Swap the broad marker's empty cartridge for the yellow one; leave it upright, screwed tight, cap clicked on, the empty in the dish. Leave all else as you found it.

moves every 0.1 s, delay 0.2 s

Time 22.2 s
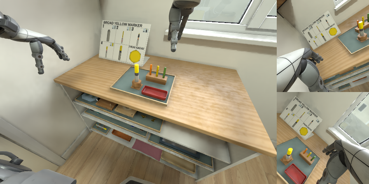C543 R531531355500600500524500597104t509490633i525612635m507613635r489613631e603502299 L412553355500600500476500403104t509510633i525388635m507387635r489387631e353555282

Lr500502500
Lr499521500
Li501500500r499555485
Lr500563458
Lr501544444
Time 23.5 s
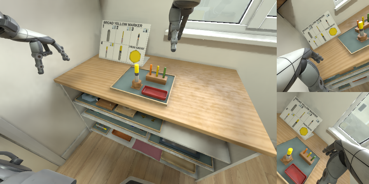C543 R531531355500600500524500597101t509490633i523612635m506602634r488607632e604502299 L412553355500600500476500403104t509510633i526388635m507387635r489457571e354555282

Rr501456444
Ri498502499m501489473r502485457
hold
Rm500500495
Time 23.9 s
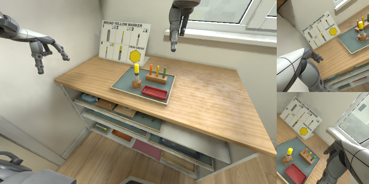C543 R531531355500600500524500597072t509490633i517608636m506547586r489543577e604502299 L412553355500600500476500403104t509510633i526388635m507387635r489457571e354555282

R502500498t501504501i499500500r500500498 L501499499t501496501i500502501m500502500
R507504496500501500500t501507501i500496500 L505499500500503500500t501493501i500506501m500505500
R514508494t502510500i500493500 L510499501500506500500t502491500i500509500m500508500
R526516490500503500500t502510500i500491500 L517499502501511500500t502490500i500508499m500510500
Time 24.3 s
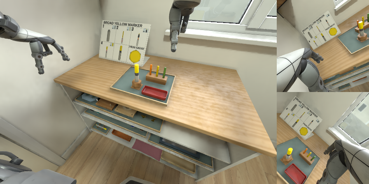C543 R532531354500600500524500597068t509494634i516608636m506547581r489543571e605502299 L413553355500600500475500403100t509506634i526391636m506390635r489457571e354555282

R536523486500504500500t502510500i500490500 L523500504501516500500t502490500i500505498m500511500
R542527483500505500500t502510500i500490500 L528500505500519500500t502490500i500505499m500511500
R544528483500505500500t502510500i500489500 L529500506500520500500t502489500i500507500m500511500
R544528483500505500500t502511500i500490500 L529500506500520499500t502489500i500510500m500511500
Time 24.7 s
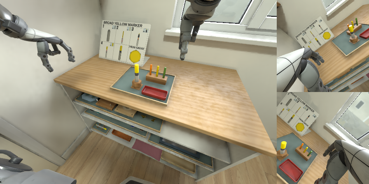C543 R545540350500600500529500596048t511507634i516595636m506547581r489543571e616507293 L421554357499600500456499410076t511494634i526401635m506403635r489457571e355551285

R544529483499505500500t502511500i500489500 L529500506501521499500t502490500i500511500m500511500
R543528483499505500500t502510500i500489500 L530500506501521499500t502490500i500511500m500511500
R539525484499505500500t501508500i500489500 L530500506501520499500t501492500i500511500m500507500e512499526
R531519488t501507500i500489500 L530500506500520499500t500498500i500510500m500505500
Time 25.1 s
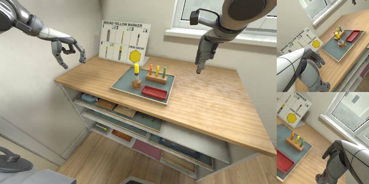C543 R562552343500600500536500593028t514520634i516582636m506547581r489543571e631514282 L433554360499600500432499427049t513481634i526414635m506417635r489457571e357544291

R520513492500502500500t501507501i500494500 L529500506500521499500t500498500i500505500m500504500
R510506496t501504500 L529500506500521499500i500501500m500502500
Rt500509498i501487497m500500498r500500499 L529501506500520499500t501487498i499505499m500507498r500500498
Rt500501500i499498500m501500500r500500501 L529501506501520499500t500499500i500501500m500501500r500500501
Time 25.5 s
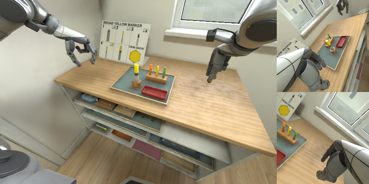C543 R571558340500600500539500592016t515528635i517573636m506547581r489543571e637518274 L444554363500600500414499450038t514477634i526422635m506423635r489457571e364548304

R500499498t500501500i499500500r500500501 L530500506501520500500t500495500i500503500m500503500r500499500
Rt500511497i501492497m500500499r500500499 L530500506500520500500t499505501i501498501m500497501r500500501
Rt500501500i500501500m499500500r500500499 L529500506500520500500
L529501506500520499500i500499500
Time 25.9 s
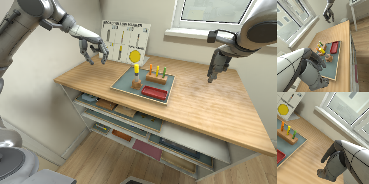C543 R571558340500600500539500592008t516533633i517567635m507547580r489543571e637518274 L456555366500600500403500476030t515472634i526425635m506426635r489456571e375553319

Rm500500501r500500501 L529501506500520499500
L529501506500520500500
L529501506501520500500
L529501506501520500500
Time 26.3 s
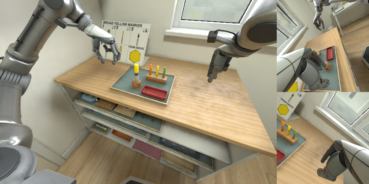C543 R571558340500600500539500592010t515531634i517569635m507547580r489543571e637518274 L468556369500600499400500505035t514475634i526424635m506423635r489457571e388556330

L529501505500520500500
L530501505500520500500e533493519
L529502506501520500500e532488517
R500499499 L529501506501520500500e530483515
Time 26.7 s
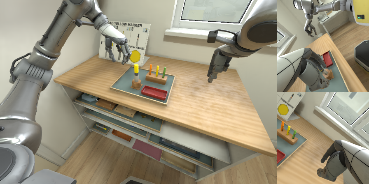C543 R571558339500600500539500592010t515531634i517569635m507547580r489543571e637518274 L480557371500600499406500533035t514475634i526424635m506423635r489457571e402555339

L529501506500520500500e534483515
Re500500501 L527501506500519500500e534484513
L526501505500518499500e533485511
L519501503501514499500e525487508
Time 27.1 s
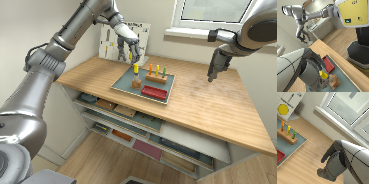C543 R571558340500600500539500592010t515531634i517569635m507547580r489543571e637518274 L492558374500600499419500559035t514475634i526424635m506423635r489457571e415548345

L513500502501509500500e517490504
L506500500501504500500
hold
L499499499
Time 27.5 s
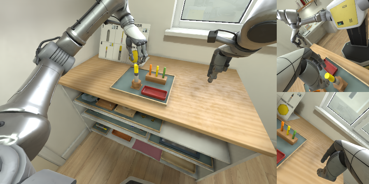C543 R571558339500600500539500592010t515531634i517569635m507547580r489543571e637518274 L498558376500600500428500570035t514475634i526424635m506423635r489457571e422544347

hold
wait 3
R499499498 L499499498
hold
hold
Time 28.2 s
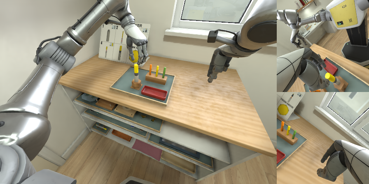C543 R571558339500600500539500592010t515531634i517569635m507547580r489543571e637518274 L498558376500600500428500570035t514475634i526424635m506423635r489457571e421544347

hold
R500499499 L500500500500504500500t500498500i500501500m500502500e505496501
L500503500500508500500i500501500m500501500e506493501
L500509500500513500500t501491498i500504499m500504499r500500499e509491502
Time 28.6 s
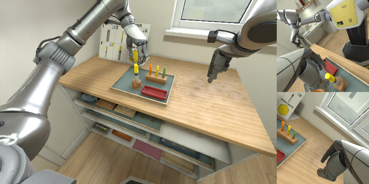C543 R571558339500600500539500592010t515531634i517569635m507547580r489543571e637518274 L498558376500600500428500570035t514475634i526424635m506423635r489457571e422544347

L500516500500517500500t500499500i500501500m500501500r499500500e509491501
L500521499500520500500t500498500m500501500r500499500e512492502
L500523499500520500500t500491499i499504500m500504499r500500498e511491501
L499525499500520500500t500501500i500501500m500501500r501500500e513492502
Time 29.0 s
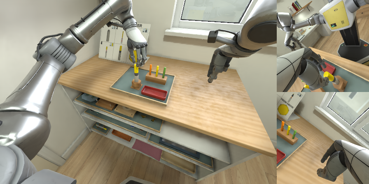C543 R571558339500600500539500592010t515531634i517569635m507547580r489543571e637518274 L498564376500600500444500583028t515470634i526426635m506426635r489457571e424540347

L499524499500519500500e512492501
L499520499500515500500t499506501e511495501
L500512499501511500500e511496502
L500506499
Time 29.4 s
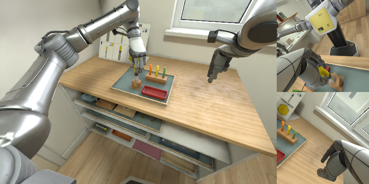C543 R571558339500600500539500592010t515531634i517569635m507547580r489543571e637518274 L498574376500600499469501595027t515470634i525427635m506427635r490456571e428537348

hold
L499499499500500500500
hold
Lt500498500i500501500m500501500
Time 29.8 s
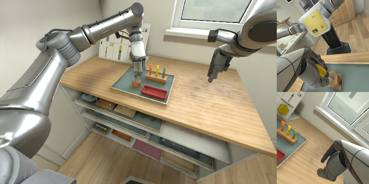C543 R571558339500600500539500592010t515531634i517569635m507547580r489543571e637517274 L498576376500600500476500597029t515472634i526427635m506427635r490456571e429536348

L500499499500499500500t501494500i500504500m500504500
L500499499500498500500
L499499499500498500500t501495500i500504500m500504500
L499500499500498500500t501496500i500504500m500504500
L499500499500497500500t501496500i500504500m500504500
